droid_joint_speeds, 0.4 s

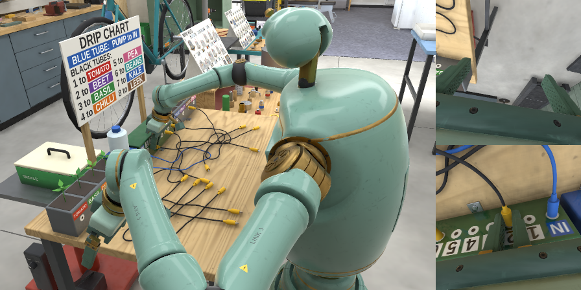R joints 100 36 -97 82 99 -82 73, 649 -214 52, 31 1 -95, -1 100 1, 13. L joints 58 82 -32 132 109 -104 78, 458 360 166, 43 -1 -90, 0 100 -1, 110. Torso joints 232. Base. Camera 63 799 692, 28 -83 -49, -95 -31 -2

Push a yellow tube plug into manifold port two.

[0.00, 0.01, 0.00, 0.03, -0.02, 0.00, 0.03, 0.80, 0.00, 0.00, 0.00, 0.00, 0.00, 0.00, 0.00, 0.00, 0.000, 0.001, 0.000, 0.001]
